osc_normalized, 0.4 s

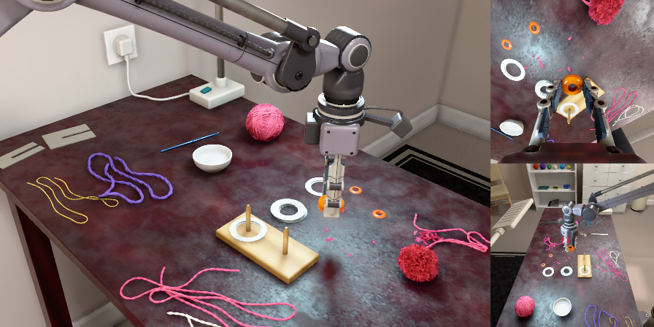R 518 318 95, 0 0 -100, 0 -100 0, 38. Camera 442 -338 569, -7 84 -54, 100 9 0

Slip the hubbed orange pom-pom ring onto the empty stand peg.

[-0.348, -0.221, 0.035, 0.000, 0.000, 0.000, 0.46]
